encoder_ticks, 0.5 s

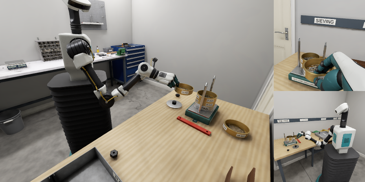R joints 20 14 112 -22 -69 68, 570 -374 173, 66 -1 -75, 42 -82 38, 0, tips 15 37 124, 24 52 126, 6 52 125, -10 41 57, -21 41 52. Torso joints 311. Base. Camera 140 -975 484, 25 86 -45, 96 -28 0
2277,2210,3317,1803,1258,2821,0,15,37,124,24,52,126,6,52,125,-10,41,57,-21,41,52,311,0,0,2048

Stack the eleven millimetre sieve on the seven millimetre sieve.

2501,2188,3001,1760,1341,2845,0,17,54,116,21,42,121,5,44,120,-10,42,57,-22,42,51,311,0,0,2048
